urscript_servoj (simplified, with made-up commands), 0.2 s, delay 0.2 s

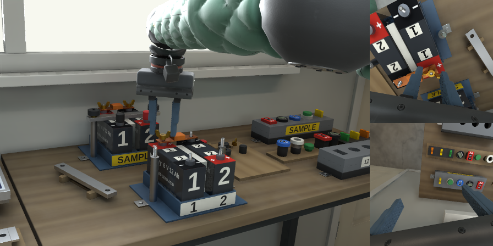R joints 119 59 -99 114 -70 99 -124, 661 -300 343, 0 0 -100, 0 100 0, 110. L joints 108 58 -112 98 98 -82 -18, 798 409 133, 0 0 -100, 83 56 0, 32. Torso joints 571. Base. Camera 250 1044 400, 59 -76 -29, -78 -63 6
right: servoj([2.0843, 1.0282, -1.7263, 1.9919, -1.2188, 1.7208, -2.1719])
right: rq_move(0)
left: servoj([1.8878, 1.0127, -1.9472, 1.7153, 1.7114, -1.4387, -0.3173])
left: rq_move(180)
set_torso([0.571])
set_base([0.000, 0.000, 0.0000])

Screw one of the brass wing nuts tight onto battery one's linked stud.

left: servoj([1.8561, 1.0196, -1.9079, 1.7152, 1.6953, -1.4518, -1.1993])
left: rq_move(255)
set_base([0.000, 0.000, -0.0003])
